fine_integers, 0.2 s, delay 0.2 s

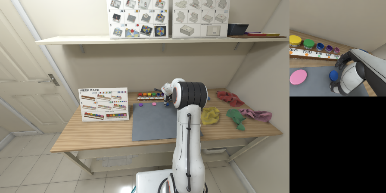R 758 -152 47, 1 0 -100, 80 -61 1, 62, tips 21 25 177, 33 108 178, 9 108 178, -14 57 94, -30 55 85. Base. Camera 27 148 736, 77 -7 -63, -9 -100 0
75762,-15238,4701,28107,13930,76,6205,2136,2478,17672,3336,10826,17792,868,10800,17783,-1383,5728,9359,-3010,5537,8453,0,0,0

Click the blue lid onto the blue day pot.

75907,-15318,2598,28114,13931,66,3086,2138,4226,17679,3340,9434,17797,867,9416,17789,-1391,5731,9379,-2992,5591,8412,0,0,0
